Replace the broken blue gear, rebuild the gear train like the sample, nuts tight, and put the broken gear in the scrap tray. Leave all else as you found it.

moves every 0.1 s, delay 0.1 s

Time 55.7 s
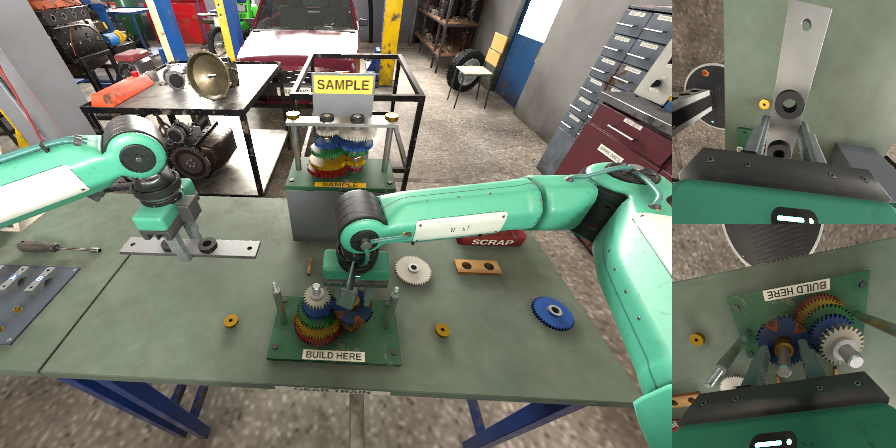C543 R508624323500600499400500504042e600563327 L428603340500600500504500600039e353559287

R501499499500500500473
hold
hold
R501494499
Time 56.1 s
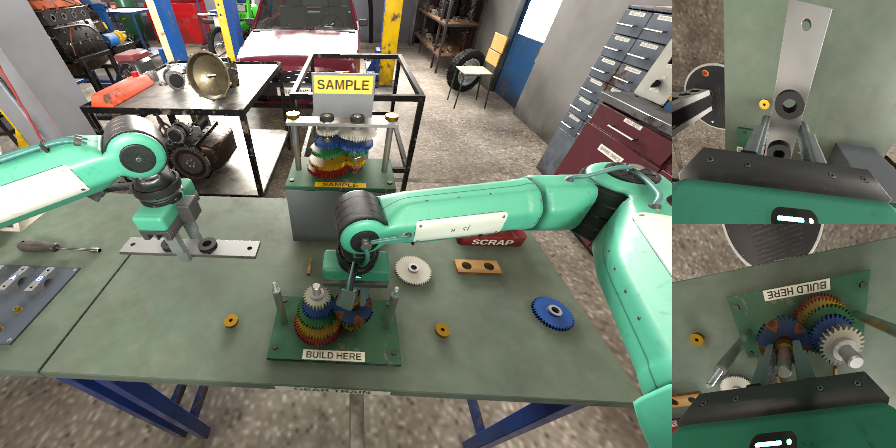C543 R508624323500600500400500504025e600563327 L428603340500600500504500600039e353559287

R501486499
R501479498
R501474498
R501471499
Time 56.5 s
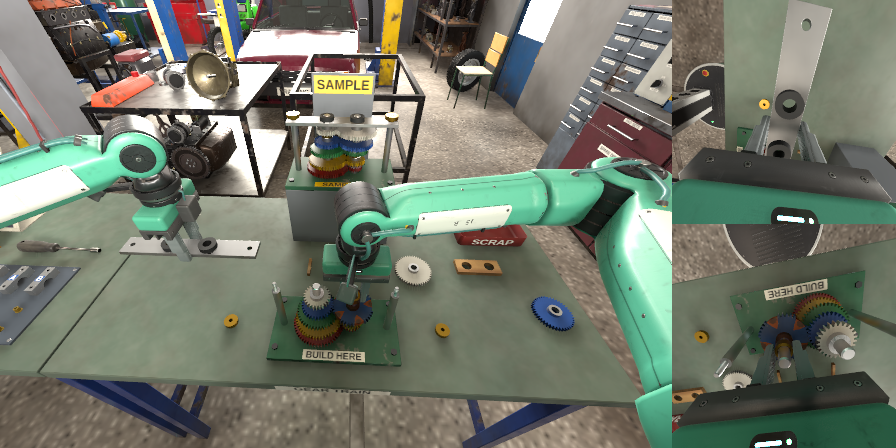C543 R508619323500600500400500504025e600560327 L428603340500600500504500600039e353559287

R501470499
R510473501
R523477504
R536484508
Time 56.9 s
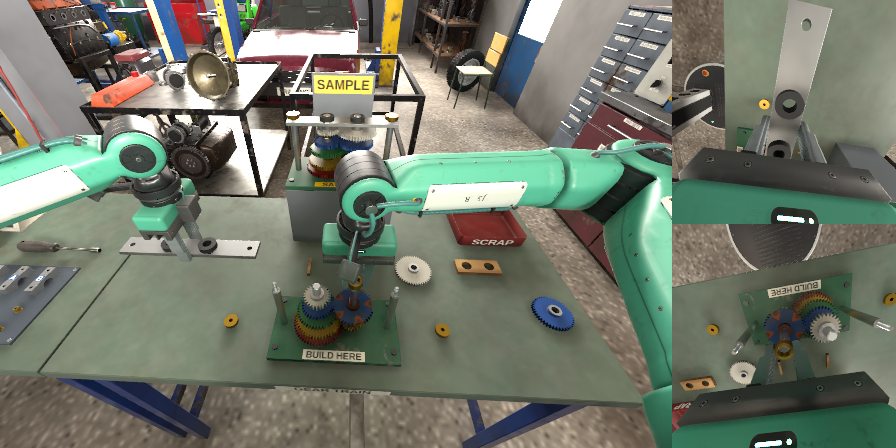C543 R509607323501600500400501504025e602554326 L428603340500600500504500600039e353559287

R546492510
R549500512e544503473
R549507512e541504471
R545517511
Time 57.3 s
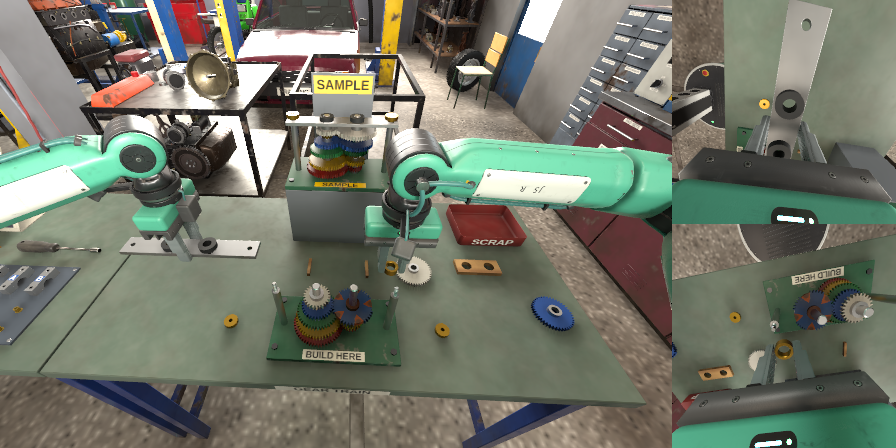C543 R527603328500600500400500504025e619554317 L428603340500600500504500600039e352559287

R540526509
R534534508
R527540507
R523544505
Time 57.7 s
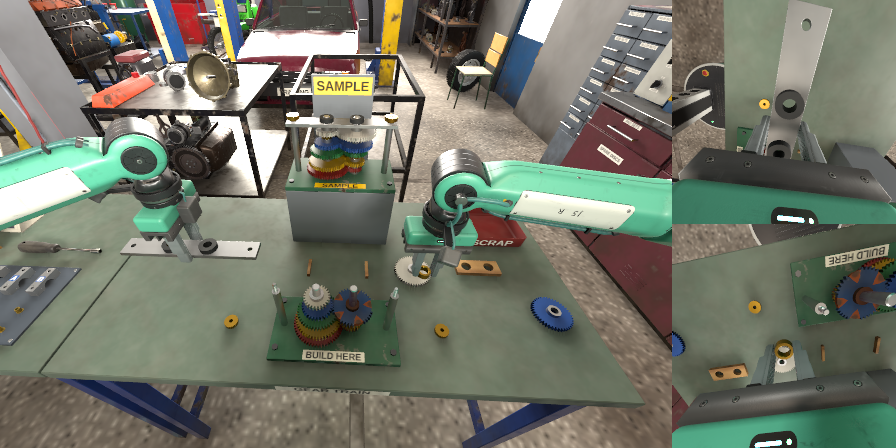C543 R544614332500600499400500504025e633560305 L427603340500600500504500600039e352559287

R520545504
R518544504e508516489
R516543504e507512491
R513539502e503513494
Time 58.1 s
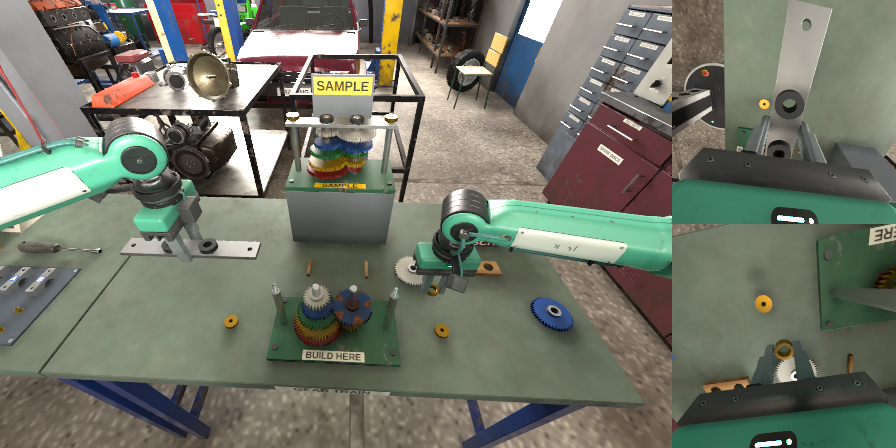C543 R553634335500600499400500504025e638568298 L427603340500600500504500600039e352559287

R509533501
R505525500
R501517500
R500509499
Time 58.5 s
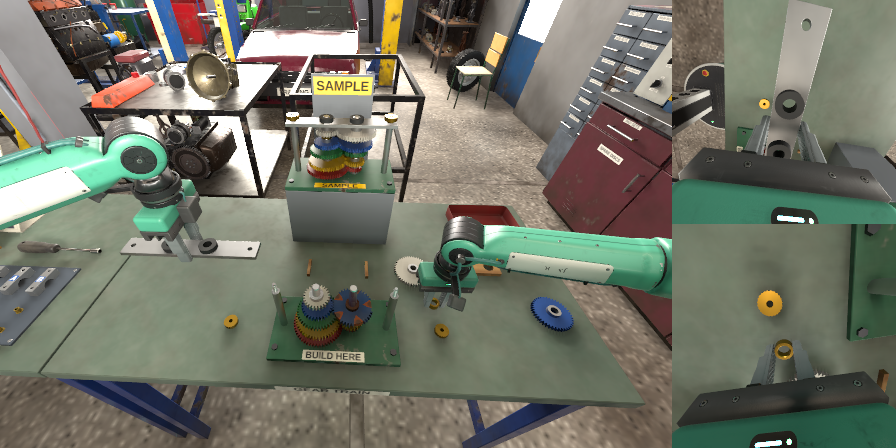C543 R557649335500600499400500504025e639573296 L427603340500600500504500600039e352559287

R500503499
hold
hold
R500501499500500500517
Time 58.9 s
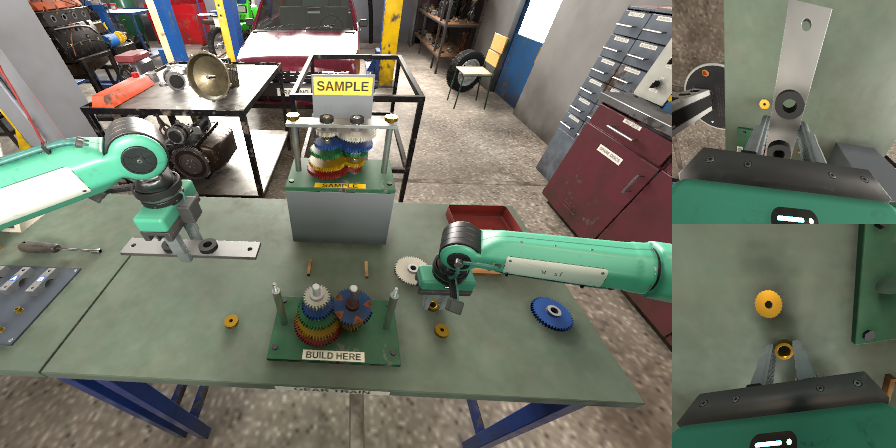C543 R557652336500600500400500504025e639574297 L428603340500600500504500600039e353559287

hold
hold
hold
hold
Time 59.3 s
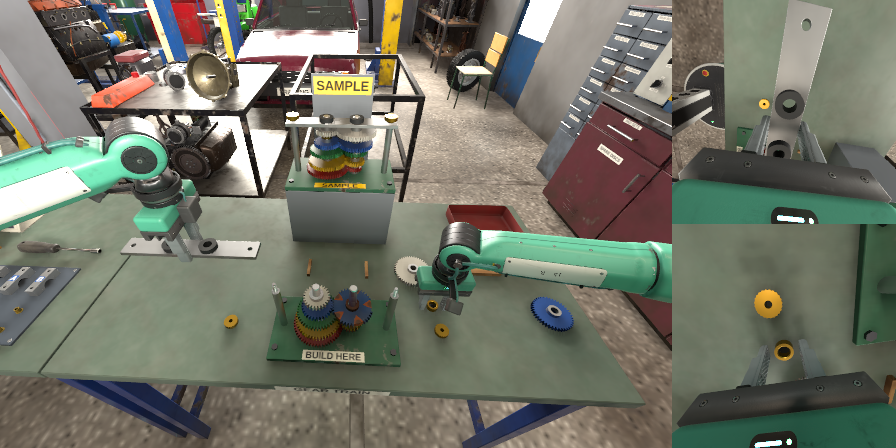C543 R557652336500600499400500504042e639575296 L428603340500600500504500600039e352559287

R499490498
R498478498
R495465498
R490456496
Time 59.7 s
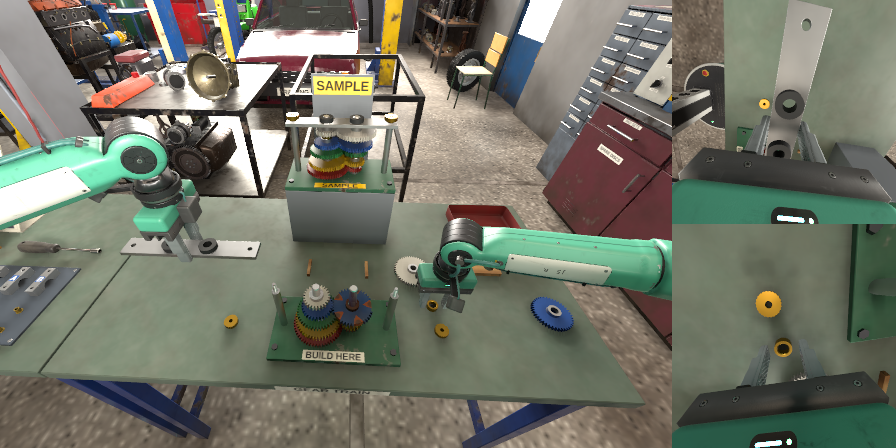C543 R557648335500600500400500504042e639573296 L427603340500600500504500600039e352559287

R485452494
R482450494e490479514
R479450494
R478451493
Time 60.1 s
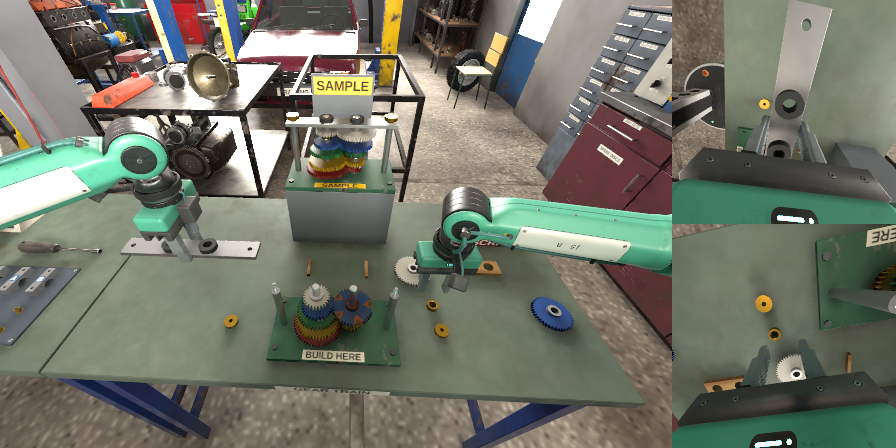C543 R551628334500600500400500504042e637565300 L427603340500600500504500600039e352559287

R472456491
R465462489
R458473488
R453483487e459488532
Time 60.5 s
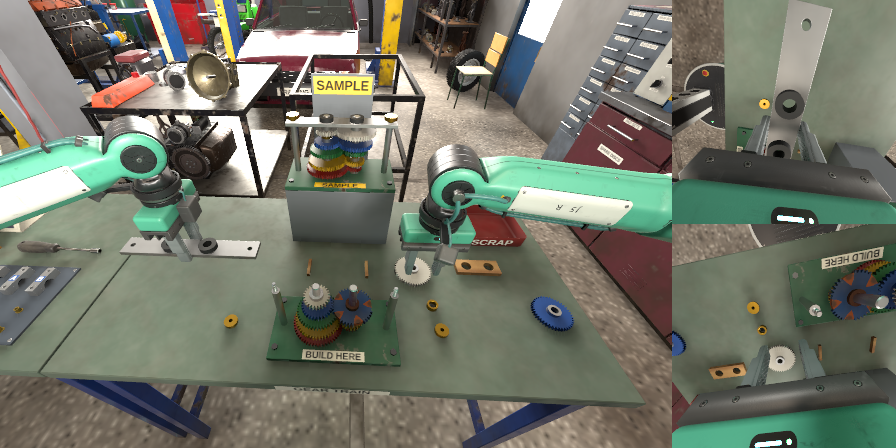C543 R539608331500600500400500504042e629557309 L427603340500600500504500600039e352559287

R450492486e457490531
R449498485500500501500
R457507487
R467514490
